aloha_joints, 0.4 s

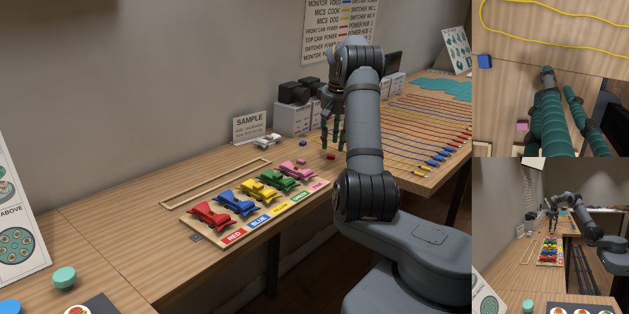R joints -1 51 36 67 -25 75 -34, 525 -390 912, 10 -21 -97, -59 -80 11, 43. Torso joints 631. Base. Camera -52 613 1383, 65 -63 -43, -69 -72 0
[-0.017, 0.887, 0.633, 1.171, -0.436, 1.316, -0.588, 0.34, 0.631, 0.000, 0.000, 0.000]

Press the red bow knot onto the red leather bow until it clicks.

[-0.039, 0.911, 0.644, 1.195, -0.421, 1.271, -0.569, 0.34, 0.631, 0.000, 0.000, 0.000]
